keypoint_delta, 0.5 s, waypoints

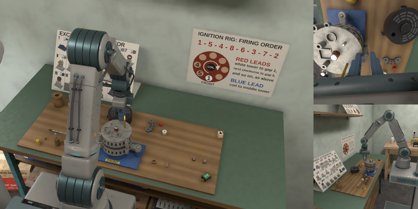R -99 922 955, 0 100 0, 14 0 99, 19. Base. Camera 1087, 3 67 74, 100 -4 0

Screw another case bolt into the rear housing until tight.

R500500500505500519494500482 B500500500
